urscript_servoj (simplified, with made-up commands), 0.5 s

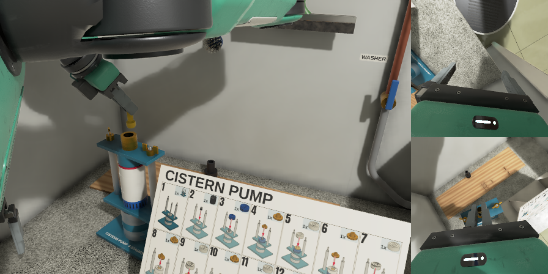R joints 80 48 -96 129 59 -115 -31, 463 -290 1131, 19 -55 -82, -94 -34 1, 10. L joints 13 10 -55 116 18 -115 61, 347 3 942, 0 0 -100, 0 100 0, 110. Torso joints 836. Base. Camera -203 -198 1402, 83 -32 -46, -36 -93 0
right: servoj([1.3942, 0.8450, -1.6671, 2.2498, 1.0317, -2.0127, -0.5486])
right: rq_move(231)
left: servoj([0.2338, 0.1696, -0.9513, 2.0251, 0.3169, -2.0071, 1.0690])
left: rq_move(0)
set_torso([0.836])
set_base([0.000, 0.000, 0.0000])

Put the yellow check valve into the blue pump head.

right: servoj([1.4131, 0.8282, -1.7166, 2.2336, 1.0304, -1.9785, -0.5278])
right: rq_move(255)
set_base([0.000, 0.000, 0.0002])
